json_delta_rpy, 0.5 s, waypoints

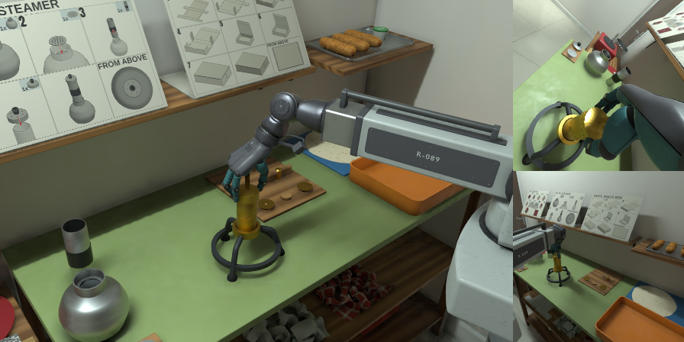R 632 139 1007, 6 -13 -99, 48 87 -8, 51, tips 13 14 122, 24 81 123, 6 80 122, -8 28 64, -17 31 56. Base. Camera 21 998 1709, 48 -71 -52, -82 -58 3

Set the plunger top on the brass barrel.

{"arm": {"position": {"x": -1.1, "y": 0.2, "z": -1.8}, "rotation": {"roll": 0.0, "pitch": -0.7, "yaw": -66.3}, "grip": 0.39, "thumb": {"thumb_x": 4.5, "thumb_y": 24.8, "thumb_z": -5.0}, "index": {"index_x": -1.2, "index_y": -10.7, "index_z": -0.6}, "middle": {"middle_x": -0.8, "middle_y": -11.3, "middle_z": -1.8}, "ring": {"ring_x": -0.2, "ring_y": 0.1, "ring_z": -1.4}, "little": {"little_x": 0.4, "little_y": 0.0, "little_z": 0.7}}, "base": {"forward": 0.0, "left": -0.1, "turn_left": 0.0}}
